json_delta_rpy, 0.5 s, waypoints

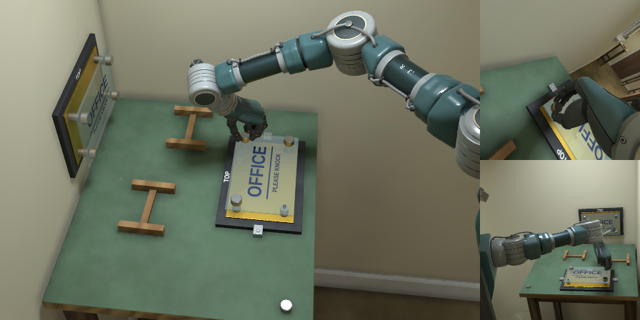R 361 -597 909, 1 0 -100, -99 -16 -1, 17, tips 15 30 124, 24 62 125, 6 61 125, -10 43 56, -22 42 51. Base. Camera 597 399 1919, -15 -67 -73, -98 21 1

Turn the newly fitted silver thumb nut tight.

{"arm": {"position": {"x": -1.5, "y": -0.4, "z": 2.1}, "rotation": {"roll": 0.1, "pitch": 0.1, "yaw": 29.5}, "grip": 0.22, "thumb": {"thumb_x": -0.3, "thumb_y": -2.4, "thumb_z": 0.0}, "index": {"index_x": 0.0, "index_y": 2.3, "index_z": -0.1}, "middle": {"middle_x": 0.1, "middle_y": 2.6, "middle_z": -0.1}, "ring": {"ring_x": -0.2, "ring_y": -0.1, "ring_z": -0.1}, "little": {"little_x": 0.4, "little_y": 0.0, "little_z": -0.1}}, "base": {"forward": -0.1, "left": 0.0, "turn_left": 0.0}}
